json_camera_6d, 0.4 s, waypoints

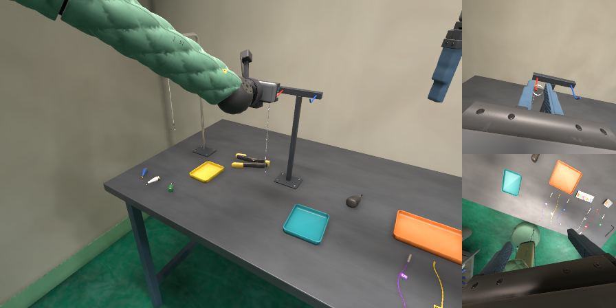R 366 -91 376, 0 87 49, 100 -1 1, 110. L 119 -198 749, 54 -30 78, 84 27 -48, 21. Camera 1422, 0 -87 -49
{"right": {"position": [0.366, -0.091, 0.376], "rotation": [-0.010, -0.487, 0.873, 1.000, -0.006, 0.008], "gripper": 0.110}, "left": {"position": [0.119, -0.198, 0.749], "rotation": [0.065, -0.916, -0.395, 0.838, 0.265, -0.477], "gripper": 0.021}}

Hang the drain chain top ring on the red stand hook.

{"right": {"position": [0.366, -0.091, 0.377], "rotation": [-0.010, -0.488, 0.873, 1.000, -0.007, 0.008], "gripper": 0.110}, "left": {"position": [0.129, -0.194, 0.770], "rotation": [0.065, -0.917, -0.394, 0.838, 0.264, -0.478], "gripper": 0.016}}
